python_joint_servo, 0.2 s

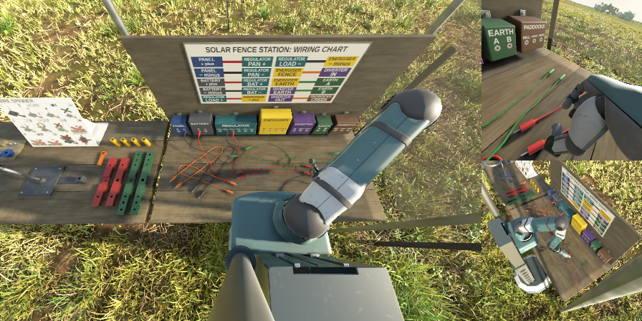R joints 46 55 142 -60 39, 345 -248 81, 41 12 -90, 23 -97 -2, 19, tips 17 23 106, 17 71 108, 6 43 75. Torso joints 788. Base. Head 0 64. Camera 2 173 899, 44 0 -90, 0 -100 0
arm.servo_j([0.803, 0.964, 2.480, -1.050, 0.686])
arm.gripper.move(0.019)
arm.move_thumb(0.017, 0.023, 0.106)
arm.move_index(0.017, 0.071, 0.108)
arm.move_middle(0.006, 0.043, 0.075)
torso.move(0.788)
base.move(0.000, 0.000, 0.000)
head.move(0.001, 1.116)

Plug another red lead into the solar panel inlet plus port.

arm.servo_j([0.839, 1.049, 2.499, -1.132, 0.556])
arm.move_index(0.016, 0.070, 0.108)
